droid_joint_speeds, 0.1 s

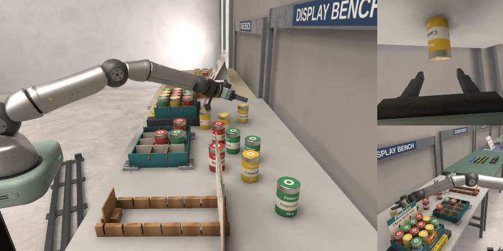R joints -17 69 -1 41 -62 6 -114, 931 238 127, 90 15 -40, -17 99 0, 70. Torso joints 479. Base. Camera 467 -835 449, 18 91 -36, 98 -21 -5

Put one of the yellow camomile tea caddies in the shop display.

[0.20, 0.37, 0.88, -0.64, -0.02, 0.30, -0.82, 0.37, 0.005, 0.000, 0.000, 0.00]
